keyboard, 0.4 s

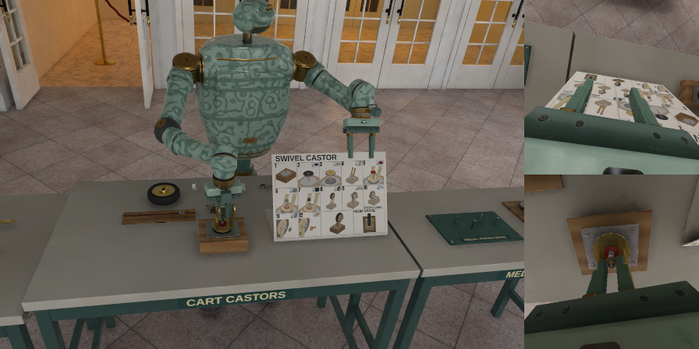R -84 786 1069, -1 100 2, 95 1 30, 16. L 365 602 1190, 5 87 -50, -99 0 -11, 60. Base. Camera 902, 3 50 86, 100 -6 0

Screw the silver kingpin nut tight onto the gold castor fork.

R> f17 w2 x16
